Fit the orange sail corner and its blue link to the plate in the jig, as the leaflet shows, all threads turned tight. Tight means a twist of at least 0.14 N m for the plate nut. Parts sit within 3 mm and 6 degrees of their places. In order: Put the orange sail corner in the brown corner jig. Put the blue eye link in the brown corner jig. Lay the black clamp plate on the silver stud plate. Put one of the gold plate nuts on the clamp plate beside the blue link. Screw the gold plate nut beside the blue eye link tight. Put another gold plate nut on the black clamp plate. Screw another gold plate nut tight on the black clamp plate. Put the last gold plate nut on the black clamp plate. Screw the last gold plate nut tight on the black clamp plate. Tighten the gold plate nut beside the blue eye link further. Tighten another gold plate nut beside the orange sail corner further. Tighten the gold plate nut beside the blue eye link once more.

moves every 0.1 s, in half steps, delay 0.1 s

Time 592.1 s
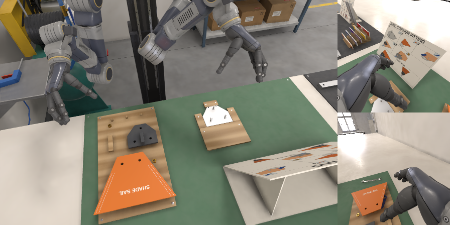C552 R432616348557571460458483411096t515488623i521606624m504606625r487607622l472604602e419653431 L549605367479575437403493524096t515512623i521394624m504394625r487393622l472396602e481620425

B505499501
hold
hold
hold
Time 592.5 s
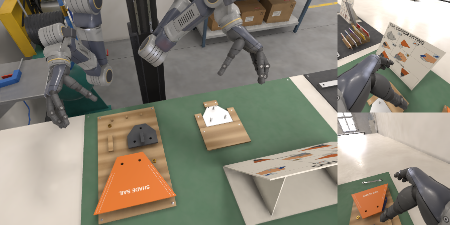C552 R433615347557571459458483411096t515488623i521606624m504606625r487607622l472604602e420653427 L549604367479575437403493524096t515512623i521394624m504394625r487393622l472396602e482620421

hold
hold
hold
hold
